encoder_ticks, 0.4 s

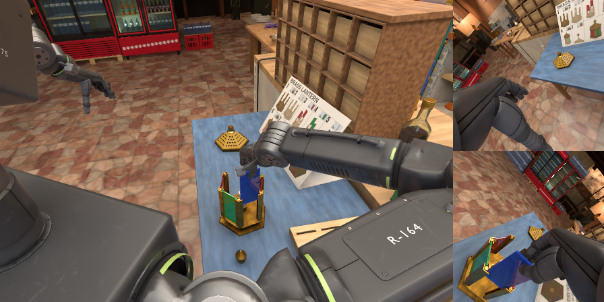R joints 111 55 -115 127 65 -42 42, 471 -110 237, 11 3 -99, 73 68 10, 0, tips 13 33 104, 19 45 105, 6 45 105, -9 36 47, -18 35 43. L joints -10 114 24 115 96 -61 38, 477 338 387, 0 0 -100, -100 0 0, 81, tips 13 10 103, 18 -89 104, 3 -90 105, -11 -90 102, -24 -88 86. Torso joints 771. Base. Camera 0 -252 683, 73 32 -60, 36 -93 -6
3307,2673,738,3495,2782,1573,2524,0,13,33,104,19,45,105,6,45,105,-9,36,47,-18,35,43,1939,3350,2326,3355,3138,1354,2481,81,13,10,103,18,-89,104,3,-90,105,-11,-90,102,-24,-88,86,771,0,0,2048

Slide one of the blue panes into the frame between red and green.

3176,2657,716,3470,2588,1615,2614,0,14,44,100,18,39,102,5,41,103,-9,35,47,-18,34,44,1939,3349,2325,3356,3137,1354,2482,81,13,10,103,18,-89,104,3,-90,105,-11,-90,102,-24,-88,86,772,0,0,2048
